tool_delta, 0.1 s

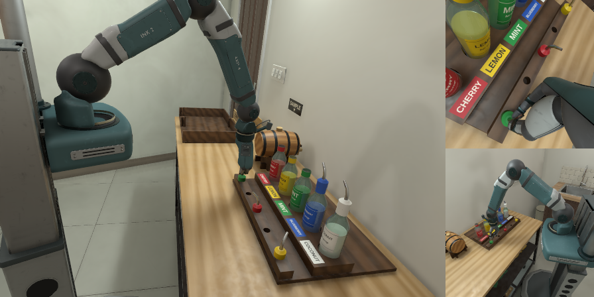R 117 448 867, 0 80 60, 0 60 -80, 0, tips 15 38 124, 17 56 125, 6 44 68. Base. Camera 540, 3 39 92, 100 -8 0

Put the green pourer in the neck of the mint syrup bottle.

R500500500t502510497i502490496m500500497 B500500500
